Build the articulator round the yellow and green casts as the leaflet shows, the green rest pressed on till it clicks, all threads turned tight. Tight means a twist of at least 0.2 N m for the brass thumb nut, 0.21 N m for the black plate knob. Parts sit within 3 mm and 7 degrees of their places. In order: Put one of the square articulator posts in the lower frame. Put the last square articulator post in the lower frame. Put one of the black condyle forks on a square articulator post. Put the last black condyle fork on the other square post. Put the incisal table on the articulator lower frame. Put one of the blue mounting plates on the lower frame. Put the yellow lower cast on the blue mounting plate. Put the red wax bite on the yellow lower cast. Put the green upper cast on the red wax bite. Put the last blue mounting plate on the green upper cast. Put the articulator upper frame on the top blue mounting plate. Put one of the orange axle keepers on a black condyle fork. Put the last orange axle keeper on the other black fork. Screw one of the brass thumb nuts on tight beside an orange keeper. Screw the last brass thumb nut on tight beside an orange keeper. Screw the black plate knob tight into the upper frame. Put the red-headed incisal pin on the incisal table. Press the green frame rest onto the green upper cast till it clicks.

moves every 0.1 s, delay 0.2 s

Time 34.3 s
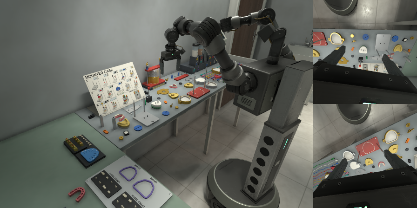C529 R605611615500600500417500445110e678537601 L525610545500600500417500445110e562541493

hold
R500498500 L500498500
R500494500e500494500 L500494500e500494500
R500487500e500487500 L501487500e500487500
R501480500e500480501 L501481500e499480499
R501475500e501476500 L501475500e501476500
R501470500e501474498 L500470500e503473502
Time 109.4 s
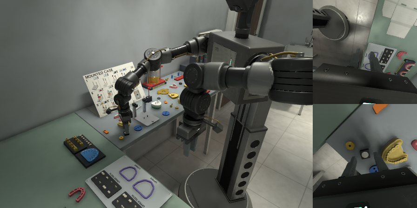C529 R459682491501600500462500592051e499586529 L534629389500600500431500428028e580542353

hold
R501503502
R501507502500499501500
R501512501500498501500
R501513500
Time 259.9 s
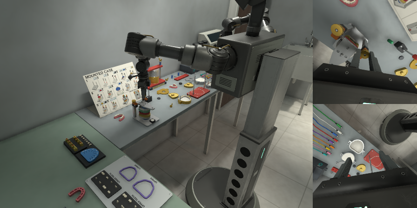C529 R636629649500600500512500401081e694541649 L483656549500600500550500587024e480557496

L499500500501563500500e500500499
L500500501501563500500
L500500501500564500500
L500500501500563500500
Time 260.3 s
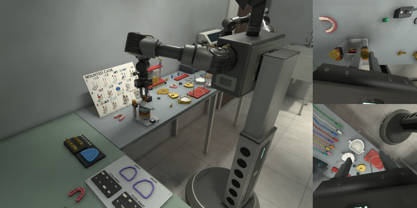C529 R636629649500600500512500401081e694541649 L483656549500600500598500522024e480557495

L500500501500564499500e499503498
L500500501500564499500
L500500501500563499500
L500500500500563500500e500501500
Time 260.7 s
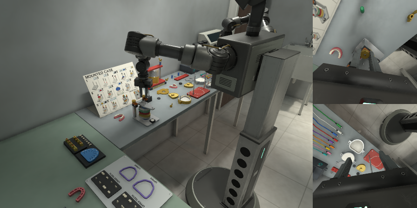C529 R636629649500600500512500401081e694541649 L483656549500600500588500452024e480557496

L500500500500563500500
L500500500500559500500
L500500500500541500500
hold
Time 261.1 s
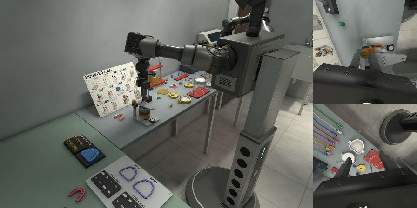C529 R636629649500600500512500401081e694541649 L483656549500600500516500401024e480557496

L500500500500504500500
hold
hold
L500500500500500500510
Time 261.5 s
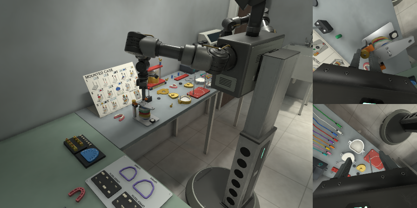C529 R636629649500600500512500401081e694541649 L483656549500600500499500400024e480556496

L500500500500500500507
hold
hold
L501500500500488500500
L501500500500466500500
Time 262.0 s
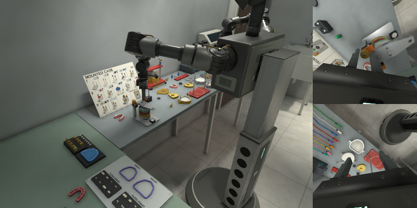C529 R636629649500600500512500401081e694541649 L483656549500600500499500400031e480556496

L500500500500447500500
L500500499500439500500
L500500499500437500500
L500500499500437500500e499505498
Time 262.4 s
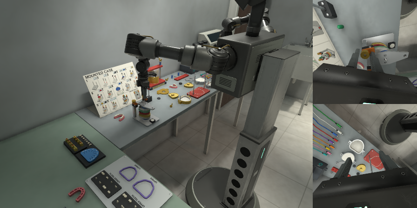C529 R636629649500600500512500401081e694541649 L483656549500600500562500421031e479559495

L500500500500437500500
L500499501500437500500
L500500500500437500500
L500500500500437500500
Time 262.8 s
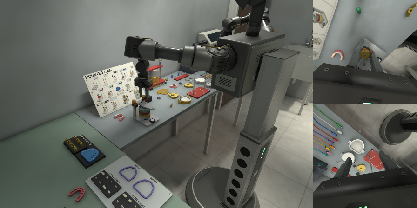C529 R636629649500600500512500401081e694541649 L483656549500600500598500481031e479561494

L500500500500437500500
L500500499500436500500e500500499
L500500500500437500500e501495502
L500499500500438500500
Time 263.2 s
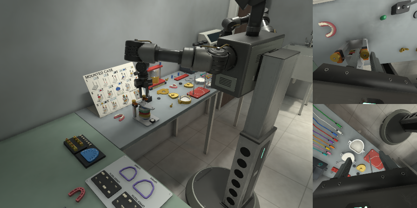C529 R636629649500600500512500401081e694541649 L483656549500600500580500560031e478564493

L501499500499438500500
L500501499499437500500e500500501
L500501500500437500500
L500500500500436500500e500499500
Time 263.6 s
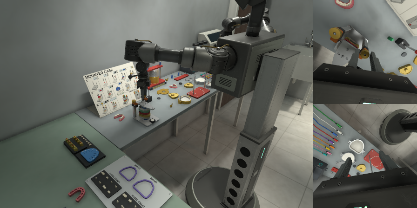C529 R636629649500600500512500401081e694541649 L483656549500600500512500599031e478564493

L500499500500436500500
L500499500500436500500e501496502
L500500500500438500500
L500500500500437500500e501499502
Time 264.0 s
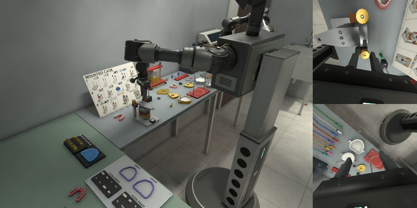C529 R636629649500600500512500401081e694541649 L483656549500600500435500576031e478564493

L500500500499438500500e500500501
L500500500499437500500e500497501
L500499500500437500500
L500500500500437500500e499503498
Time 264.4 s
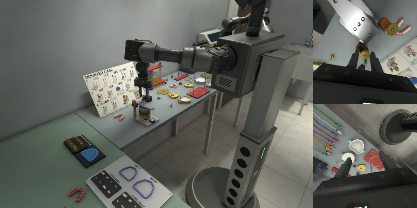C529 R636629649500600500512500401081e694541649 L483656549500600500400500504031e479563494

L500500499500436500500
L500500500500437500500
L500500500500449500469
L500500500500471500500
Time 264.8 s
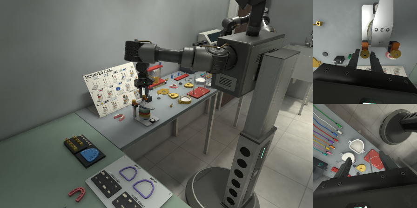C529 R636629649500600500512500401081e694541649 L483656549500600500429500429031e478565493

hold
hold
L501500500500513500500e500495500
L501500500500534500500
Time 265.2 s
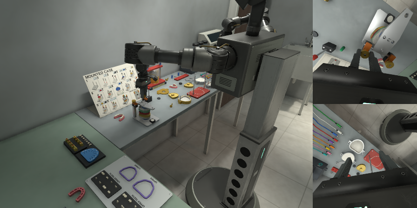C529 R636629649500600500512500401081e694541649 L483656549500600500450500414024e478567492

L501500500500553500500
L501500499500562500500e501492502
L501500499500564500500
L500500499500564500500
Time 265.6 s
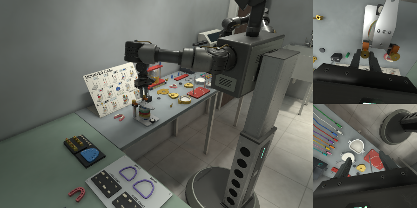C529 R636629649500600500512500401081e694541649 L483656549500600500407500464024e478564493

L500500499500562500500
L500500499500563500500e501491502
L500500499500563500500
L500500499500562500500
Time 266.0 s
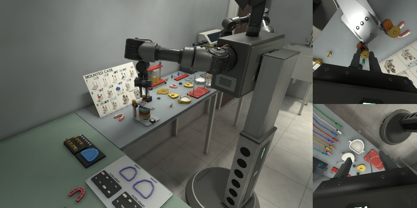C529 R636629649500600500512500401081e694541649 L483656549500600500406500535024e479562494

L499500499500562500500e502491504
L499500499500564500500
L499500500500564500500
L499500500500563500500
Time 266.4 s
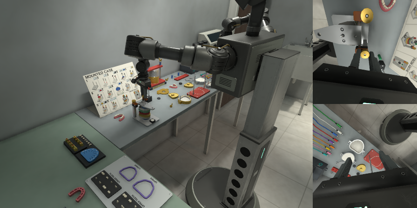C529 R636629649500600500512500401081e694541649 L483656549500600500461500592024e479558495

L499500500500562500500e500499500
L499500500500563500500
L499500500500563500500
L499500500500564500500e500503501
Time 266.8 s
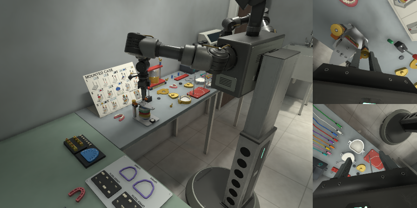C529 R636629649500600500512500401081e694541649 L483656549500600500550500587024e480557495

L499500500500563500500
L499500501500563500500
L499500501500563500500e500498500
L500500501501564500500
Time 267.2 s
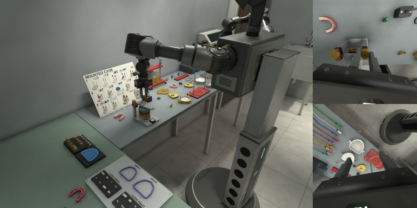C529 R636629649500600500512500401081e694541649 L483656549500600500595500532024e480557496

L500500501501563500500
L500500501500563500500e500499500
L500500501500563500500
L500500501500564500500
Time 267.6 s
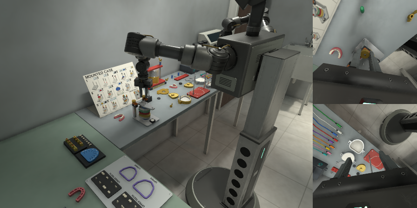C529 R636629649500600500512500401081e694541649 L483656549500600500588500453024e480557496

L500500501500563499500
L501500501500563499500
L501500500500551500500
L501500500500530500500
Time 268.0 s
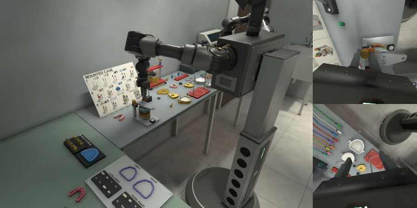C529 R636629649500600500512500401081e694541649 L483656549500600500525500403024e480555496

hold
hold
hold
L501500500500500500510
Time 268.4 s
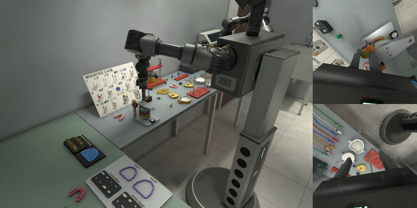C529 R636629649500600500512500401081e694541649 L483656549500600500499500400024e480554497

L501500500500500500507
hold
hold
L500500499500487500500
L499500499500465500500
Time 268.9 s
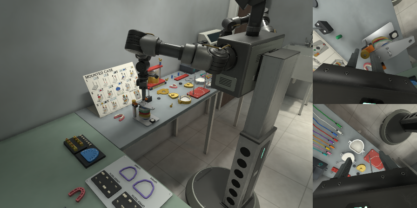C529 R636629649500600500512500401081e694541649 L483656549500600500499500400031e480554497

L500500500500447500500
L500500500500439500500
L500500501500437500500
L500500500500437500500
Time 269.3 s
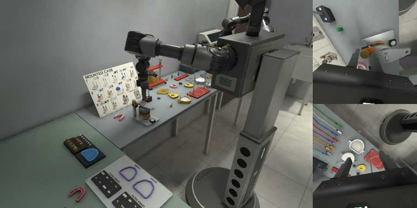C529 R636629649500600500512500401081e694541649 L483656549500600500544500410031e480557496

L500500500500436500500
L500500499500437500500e499505497
L500500500500438500500
L500500500500438500500
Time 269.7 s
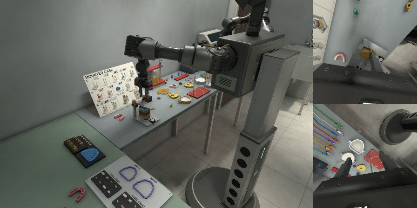C529 R636629649500600500512500401081e694541649 L483656549500600500598500482031e479561494

L501500500500436500500
L500500500500437500500
L500500500500437500500e499505498
L500500499499437500500e500501501
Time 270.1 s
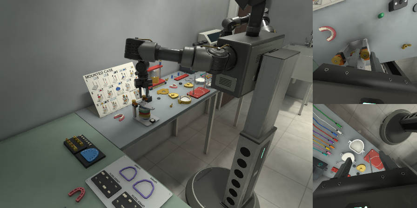C529 R636629649500600500512500401081e694541649 L483656549500600500580500560031e478564493

L500500500499437500500e500496501
L500500500500437500500
L500499501500437500500
L500499500500437500500e500499500
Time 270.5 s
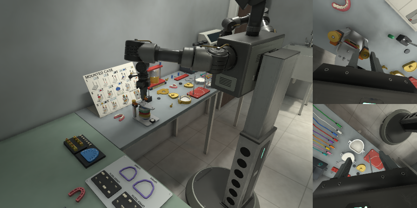C529 R636629649500600500512500401081e694541649 L483656549500600500521500598031e479564493

L500500500500437500500e501495503
L500500499499437500500
L501500500499437500500
L500500500500437500500e500498499
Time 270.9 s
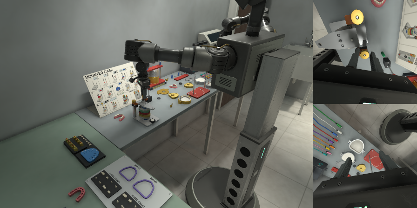C529 R636629649500600500512500401081e694541649 L483656549500600500443500582031e479564493

L500500500500437500500
L500500499500438500500
L500500500500437500500e500501500
L500500500500436500500e500497500
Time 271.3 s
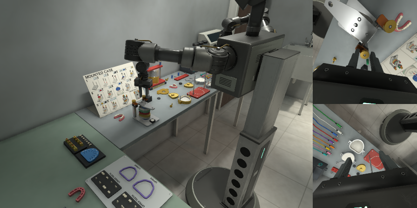C529 R636629649500600500512500401081e694541649 L483656549500600500401500514031e478564493

L500499500500437500500
L500500500500437500500e500502500
L500500500500449500469
L500500500500471500500
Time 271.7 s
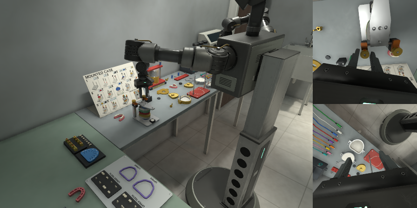C529 R636629649500600500512500401081e694541649 L483656549500600500422500437031e478564493

hold
hold
L501500500500512500500
L501500500500534500500
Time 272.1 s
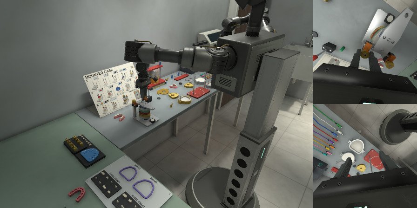C529 R636629649500600500512500401081e694541649 L483656549500600500449500414024e478565493

L501500500500553500500
L501500500500562500500e501491502
L500500499500564500500
L500500499500563500500
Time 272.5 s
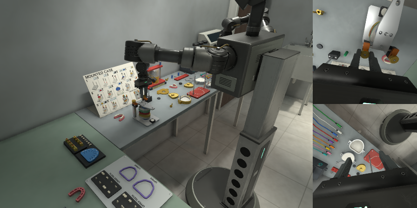C529 R636629649500600500512500401081e694541649 L483656549500600500416500445024e479563493

L500500499500563500500
L500500499500563500500e501492502
L500500499500563500500
L500500499500563500500e502489504
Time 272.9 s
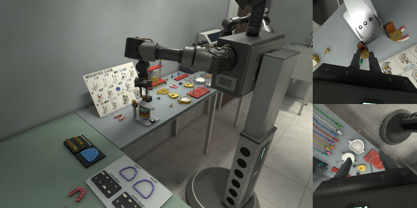C529 R636629649500600500512500401081e694541649 L483656549500600500403500524024e479561494

L499500500500563500500
L499500500500564500500
L499500500500564500500e500500500
L499500500500562500500
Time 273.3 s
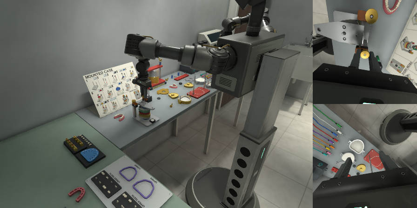C529 R636629649500600500512500401081e694541649 L483656549500600500462500592024e480557496

L499500500500563500500
L499500500500563500500e500499500
L499500500500563500500
L499500500500563500500
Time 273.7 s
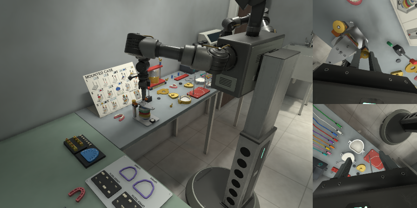C529 R636629649500600500512500401081e694541649 L483656549500600500532500595024e480557496

L499500500500563500500e500500500
L499500501501564500500
L499500501501563500500
L500500501501563500500e500500500
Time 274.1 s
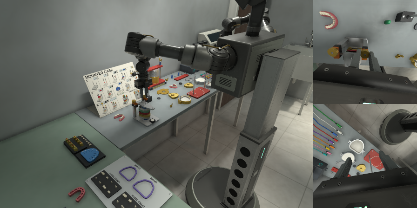C529 R636629649500600500512500401081e694541649 L483656549500600500595500532024e480557496

L500500501500564500500e499504499
L500500501500564500500
L500500501500564500500
L500500501500563499500e500500500
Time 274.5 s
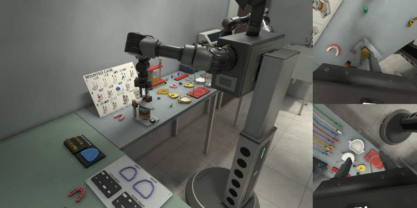C529 R636629649500600500512500401081e694541649 L483656549500600500592500461024e480558496

L500500501500563499500
L500500500500563499500
L501500500500551500500
L501500500500529500500
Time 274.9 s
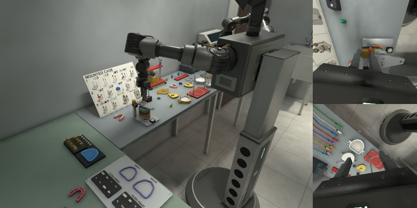C529 R636629649500600500512500401081e694541649 L483656549500600500534500406024e480557496

L501500500500510500500
hold
hold
L501500500500500500510
